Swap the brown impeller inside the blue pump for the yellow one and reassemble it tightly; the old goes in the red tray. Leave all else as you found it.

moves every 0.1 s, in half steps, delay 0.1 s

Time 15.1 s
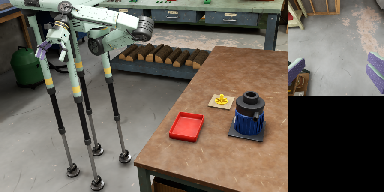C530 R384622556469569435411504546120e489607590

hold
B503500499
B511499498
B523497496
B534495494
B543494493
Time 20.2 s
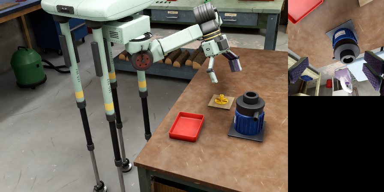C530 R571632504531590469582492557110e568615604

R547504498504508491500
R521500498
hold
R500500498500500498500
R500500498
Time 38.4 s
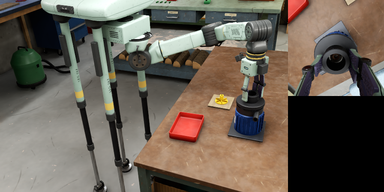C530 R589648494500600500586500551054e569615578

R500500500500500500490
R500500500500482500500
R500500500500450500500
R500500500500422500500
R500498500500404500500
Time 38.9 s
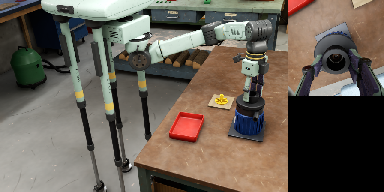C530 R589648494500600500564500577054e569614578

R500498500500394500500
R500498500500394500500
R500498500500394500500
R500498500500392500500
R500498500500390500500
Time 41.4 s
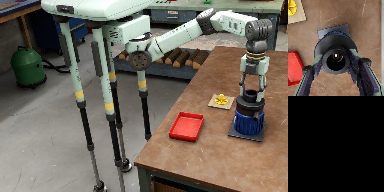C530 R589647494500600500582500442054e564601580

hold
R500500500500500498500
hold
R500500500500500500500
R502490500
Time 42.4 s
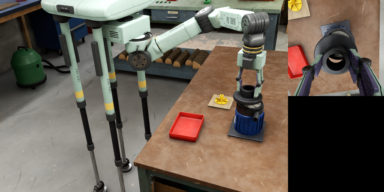C530 R581639489500600500580499440054e562598576

R414508451500508500500e500514461
R416526452500508500500
R422544455500510502500
R433562459500512502500
R446576466500510502500
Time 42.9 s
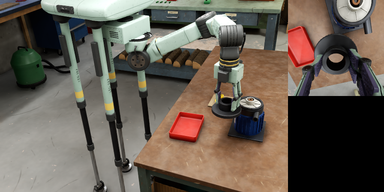C530 R559649477501600500574500433054e562603565

R456588474500510500500
R469594483500508500500
R482592490500508502500
R491580494
R496560497498502500500
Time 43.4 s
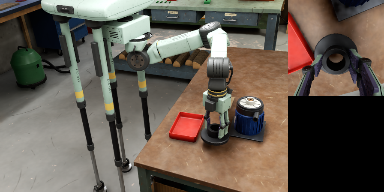C530 R551673472500600501569501428054e564613561

R498540500
R500530502500502500500
R502518500
R502508500
hold
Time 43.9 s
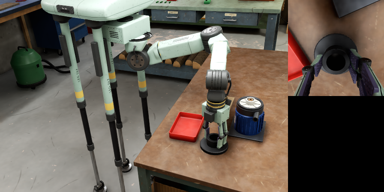C530 R551680472500600500568500427054e565616561

hold
R500506500500500500515
hold
hold
hold
hold
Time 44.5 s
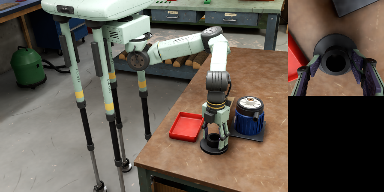C530 R551681472500600500568500427069e565616561

hold
R502490500
R500470500
R504448503498500498500e497482505
R509430506495500495500
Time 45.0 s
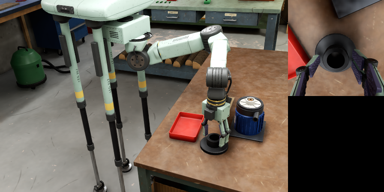C530 R551674472501600500568499427069e565613562

R521422517492500490497
R536420532487500485500
R552424546483500482496e508478577
R561432552482500480500e518510581
R568440555480500477500e512508586
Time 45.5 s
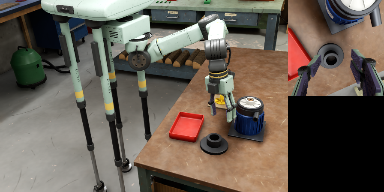C530 R562653482515598486567480429064e566607578

R570446556480500477500e503498593
R568450557482500478496e497496591
R568456557486500481500
R557464549488498487500
R540476535493498492500
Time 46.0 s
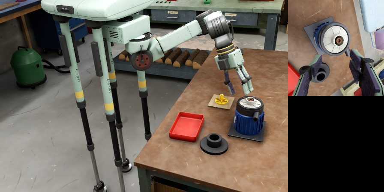C530 R580640497533590471561457434060e566607602

R525488519497500495500
R511496506
hold
R500500500
hold
R505504497505500505497
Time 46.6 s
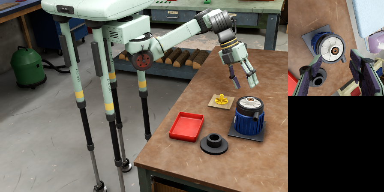C530 R583639499534589470560454435060e565607605

R513514488513500515500
R516522483520500523493
R516522483523500525500
R515522487525500528494
R513526488526500530500
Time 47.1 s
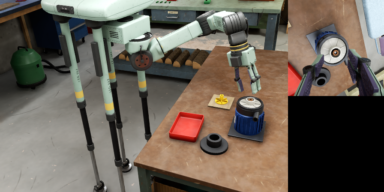C530 R587643496518597484566477429051e567608590

R510530492523500525497
R506530493515500515500
R502528498508500510500
R502526500
R502520500500500500460
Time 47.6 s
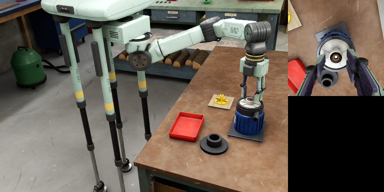C530 R589651494500600500568500427046e568611580

R500508500500500498460
R500500500500500498460
R500500500500500500464
R500500500
hold
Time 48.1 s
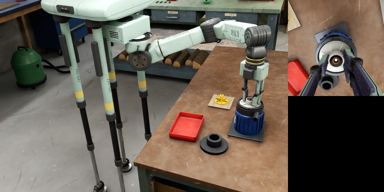C530 R589653494500600500568500427032e568612580

hold
hold
R500482500
R500466500
R503458507
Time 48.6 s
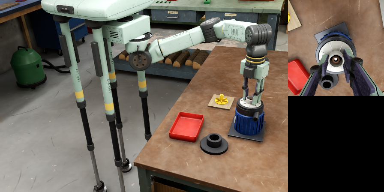C530 R589649494500600500568500427032e568610579

R506460518
R520466543
R531476568
R536492581e505508564
R540508590
